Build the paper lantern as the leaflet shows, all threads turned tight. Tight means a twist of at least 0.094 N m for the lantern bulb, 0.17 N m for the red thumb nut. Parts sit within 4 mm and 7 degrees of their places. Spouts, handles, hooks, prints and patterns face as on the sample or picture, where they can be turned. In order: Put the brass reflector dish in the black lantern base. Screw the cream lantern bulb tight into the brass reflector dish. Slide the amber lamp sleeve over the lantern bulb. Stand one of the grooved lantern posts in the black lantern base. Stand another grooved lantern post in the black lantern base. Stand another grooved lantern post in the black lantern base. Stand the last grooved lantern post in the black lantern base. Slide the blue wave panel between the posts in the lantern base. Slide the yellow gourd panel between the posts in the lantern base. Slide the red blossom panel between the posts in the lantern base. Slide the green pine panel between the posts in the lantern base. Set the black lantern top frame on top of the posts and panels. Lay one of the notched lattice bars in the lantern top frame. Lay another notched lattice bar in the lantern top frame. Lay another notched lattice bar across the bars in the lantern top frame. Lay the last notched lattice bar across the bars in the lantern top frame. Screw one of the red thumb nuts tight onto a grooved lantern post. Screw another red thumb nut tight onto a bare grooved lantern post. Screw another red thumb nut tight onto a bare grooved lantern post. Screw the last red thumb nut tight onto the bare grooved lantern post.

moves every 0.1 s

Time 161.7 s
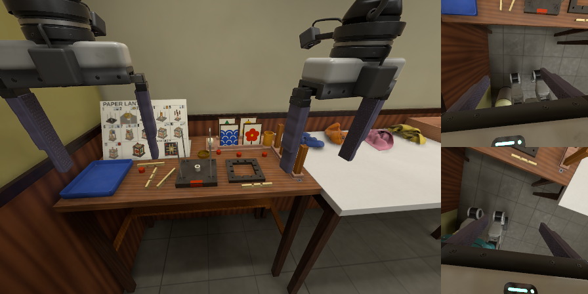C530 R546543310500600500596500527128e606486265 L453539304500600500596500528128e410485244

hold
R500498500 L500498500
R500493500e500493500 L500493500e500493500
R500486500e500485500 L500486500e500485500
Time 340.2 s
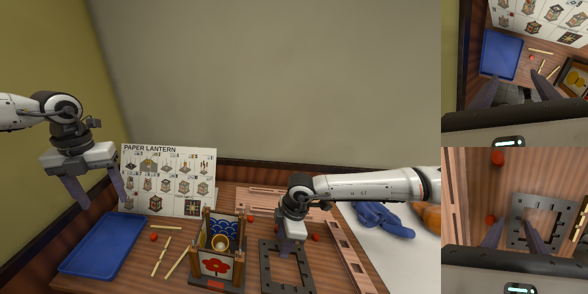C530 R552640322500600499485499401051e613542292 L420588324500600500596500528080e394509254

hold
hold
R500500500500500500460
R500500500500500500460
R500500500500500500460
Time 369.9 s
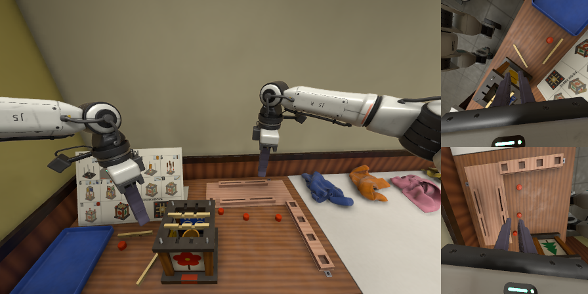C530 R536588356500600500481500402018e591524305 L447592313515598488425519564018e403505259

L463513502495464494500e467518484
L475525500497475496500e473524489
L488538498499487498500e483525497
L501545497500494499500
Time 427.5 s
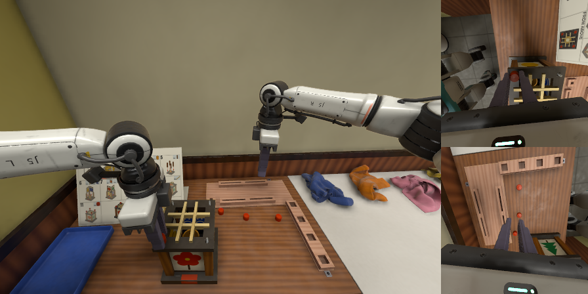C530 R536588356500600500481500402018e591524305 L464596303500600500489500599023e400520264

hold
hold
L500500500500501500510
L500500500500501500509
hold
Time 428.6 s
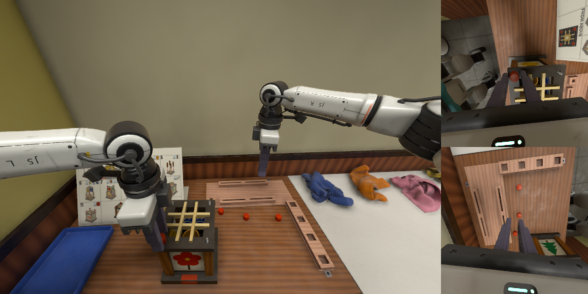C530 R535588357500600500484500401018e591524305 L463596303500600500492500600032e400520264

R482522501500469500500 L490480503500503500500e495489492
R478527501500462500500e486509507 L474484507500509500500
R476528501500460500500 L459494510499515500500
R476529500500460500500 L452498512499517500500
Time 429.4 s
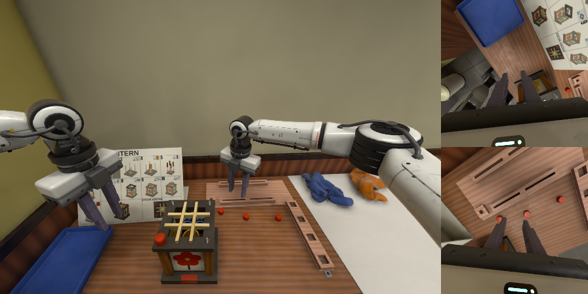C530 R515614357500600500587500451041e575536312 L428589311501600500535500594032e385523251

R477529501500459500500 L452498512500518501500
R477529501500459500500 L452498512501518501500
R477528501501460500500 L454498512501518501500e494501492
R478527501501463500500 L459498510500515501500
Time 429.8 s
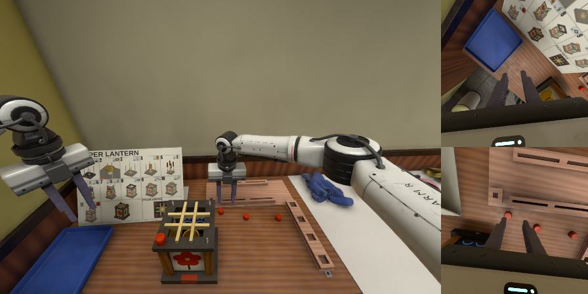C530 R504627357500600500599500511041e565544313 L407588317500600500559500581032e382525246

R481523500500467500500 L469498508500512501500
R489513500500480501500 L483500505
R497504501 L495500502500502500500
R501500501
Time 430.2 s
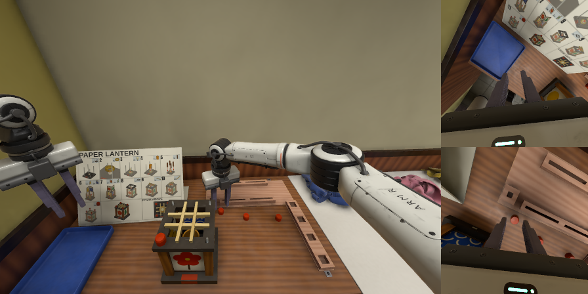C530 R500632358500600500594500535041e559548313 L401588318501600499565500576032e381525246

hold
R500501500
R501508500
R501516500
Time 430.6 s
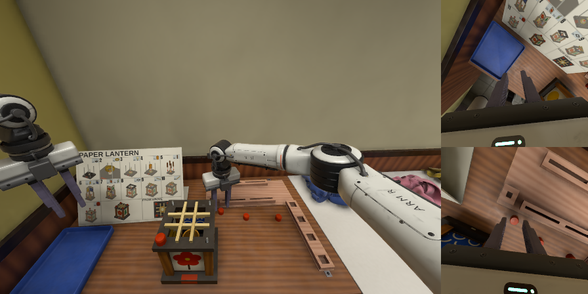C530 R501634358500600500594500535041e559548313 L401588318500600500565500576032e381525246

R501519500
R500517500
R500510499
hold
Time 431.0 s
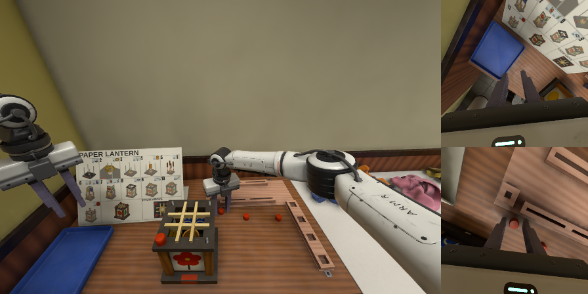C530 R501640357500600500594500535041e558552313 L401588318500600500565500576032e381525246

hold
R500500500500500500497
hold
hold
R499500500500500500497
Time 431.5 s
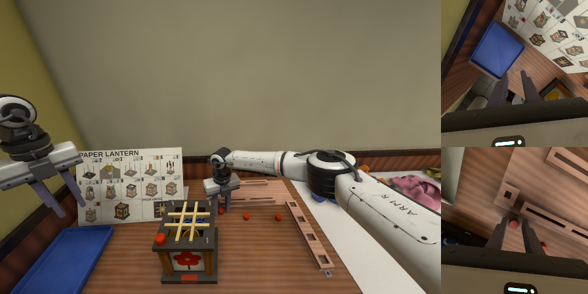C530 R501640357500600500594500535038e558552313 L401588318500600500565500576032e381525246

hold
R500500500500500500497
hold
R500500500500500500497
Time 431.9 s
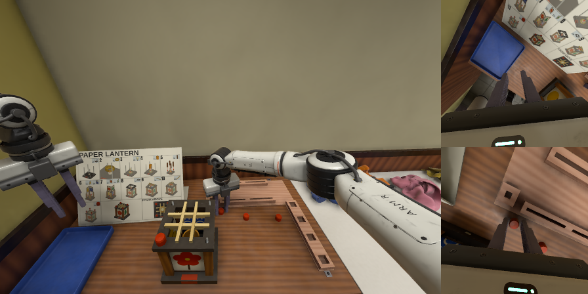C530 R501640357500600500594500535032e558552313 L401588318500600500565500576032e381525246

hold
R500500500500500500497
hold
R500500500500500500497
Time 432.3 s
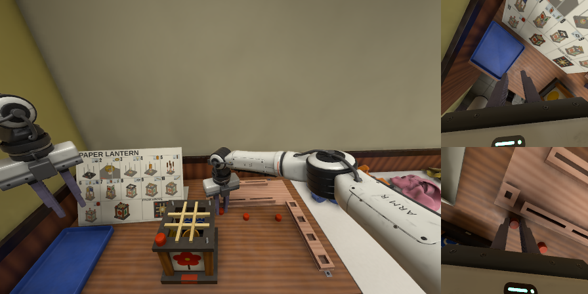C530 R501640357500600500594500535026e558552313 L401588318500600500565500576032e381525246

hold
R500500500500500500497
hold
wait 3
R495487501500499500500
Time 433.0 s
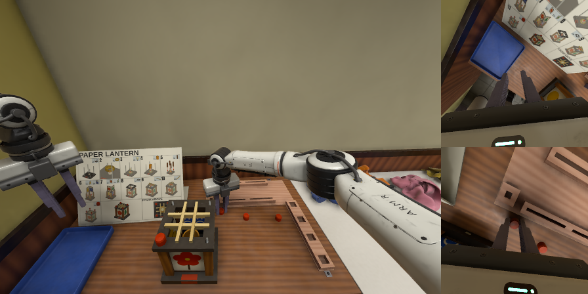C530 R501640357500600500594500535023e558552313 L401588318500600500565500576032e381525246

R487474501500498500500
R477464501500496500500
R472460501500495499500
R468457501500495499500
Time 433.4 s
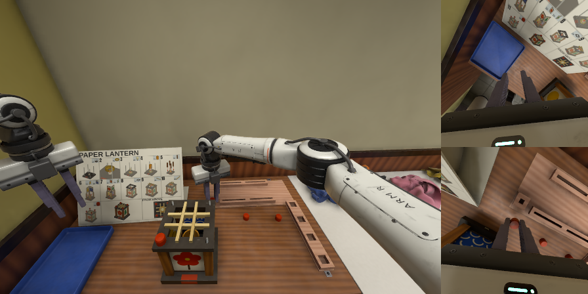C530 R490623358500600500591500540023e551545313 L401588318500600499565500576032e381525246

R467457500500495500500
R467458497500495500500
R468459492500494500500
R469462483500493500500
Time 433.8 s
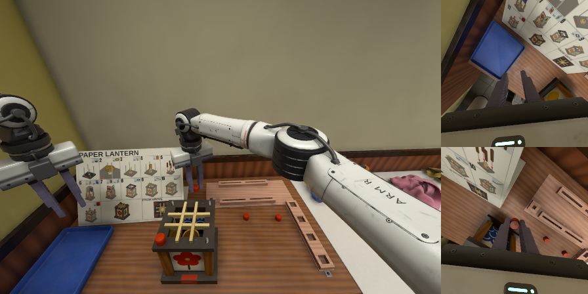C530 R475604355500600500588500548023e536537310 L401588318500600499565500576032e381525246

R470466475500493500500
R473472466500492500500
R476477461500492500500e498481496
R481482465500494500500e499483496
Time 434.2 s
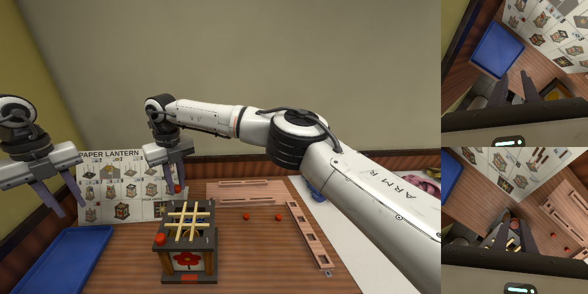C530 R464592340500600501581499558023e531529307 L401588318500600499565500576032e381525246

R486487472500495500500e498490497
R493493485e499497499 L500500500
R498498496
hold
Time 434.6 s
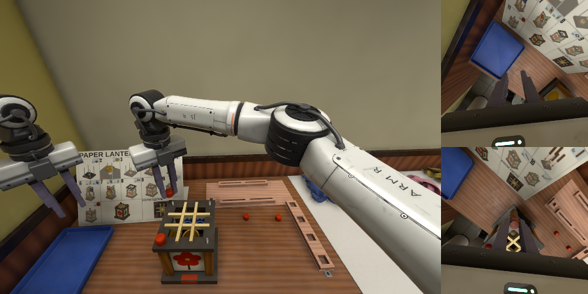C530 R461590334500600501579499561023e531527307 L401588318500600500565500576032e381525246

R500501500
R500501499
R503503496
R507505493
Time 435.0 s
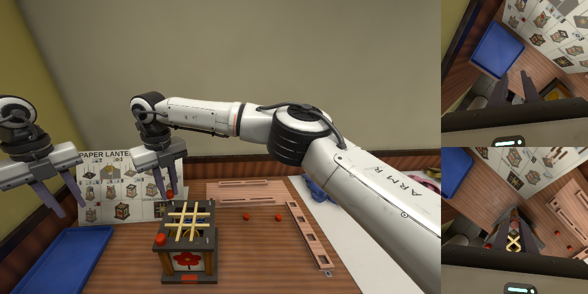C530 R462591333500600500579500561023e532527307 L401588318500600500565500576032e381525246

R507506493
R504506495
R501506497499500500500
R500506499
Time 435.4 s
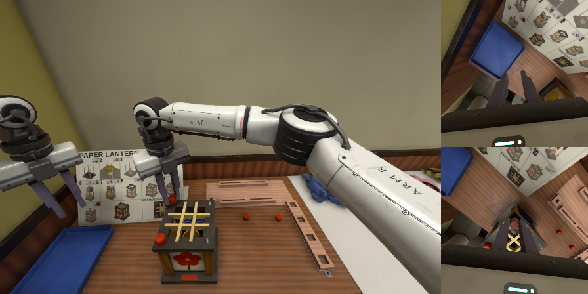C530 R463594331500600500579500561023e535528308 L401588318500600500565500576032e381525246

R500504500
hold
hold
R500503500
R500506500500504500500
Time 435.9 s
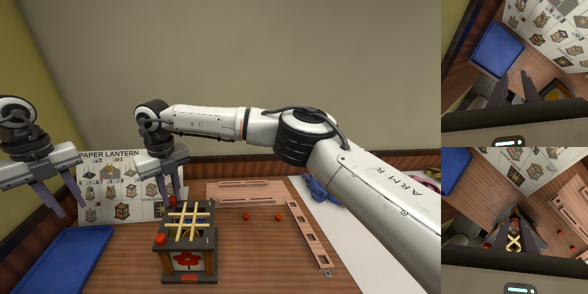C530 R463595331500600500579500561023e535529309 L401588318500600500565500576032e381525246

R500504500500523500500
R500501500500544500500
R500501501500553500500
R500501501500554500500
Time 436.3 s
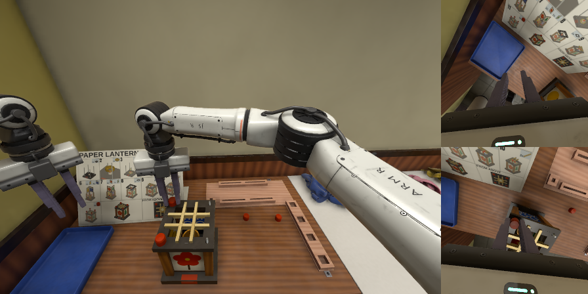C530 R463596331500600500600500509023e535528309 L401588318500600500565500576032e381525246

R500501501500555500500
R500501500500555500500
R500501500500555500500
R500501500500555500500e500492498
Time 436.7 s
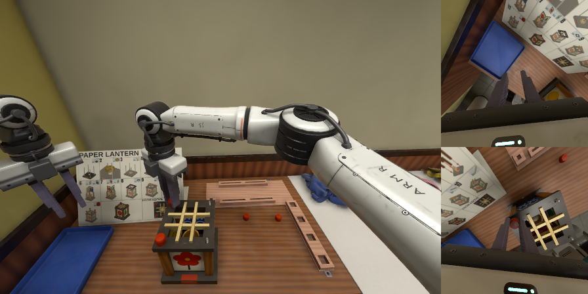C530 R463596331500600500573500432023e535527308 L401588318500600500565500576032e381525246

R501501500500555499500
R501501500500555499500
R501501500500555500500
R500501500500555500500
